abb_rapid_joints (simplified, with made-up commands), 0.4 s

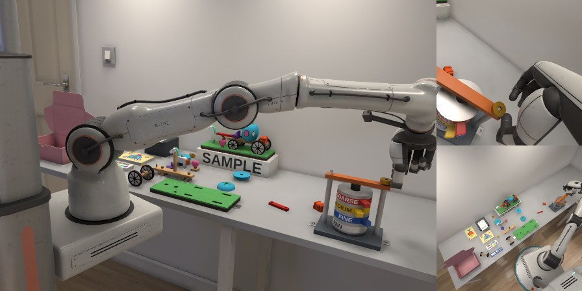R joints 57 64 26 10 92 -102, 607 -572 172, 4 1 -100, 97 23 4, 18, tips 24 38 155, 24 94 157, 9 61 105, -14 57 94, -30 56 85. Torso joints 462. Base. Camera -429 -768 532, 75 59 -28, 63 -78 5
MoveAbsJ [56.6,64.1,26.1,10.1,91.9,-101.7], v10, fine, tool0;
g_MoveTo 18.0;
Set_thumb [24.1,38.3,154.9];
Set_index [24.1,93.8,156.5];
Set_middle [8.6,61.4,105.1];
Set_ring [-14.4,57.4,94.2];
Set_little [-30.1,55.6,84.6];
Set_torso [462.0];
Set_base [0.0,0.0,0.0];

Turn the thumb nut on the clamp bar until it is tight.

MoveAbsJ [56.0,52.7,46.4,15.5,82.2,-103.2], v300, fine, tool0;
g_MoveTo 17.7;
Set_thumb [24.5,39.2,154.6];
Set_index [23.9,93.1,156.2];
Set_middle [8.7,62.3,105.7];
Set_little [-30.5,55.3,84.9];
Set_base [0.1,0.0,0.0];
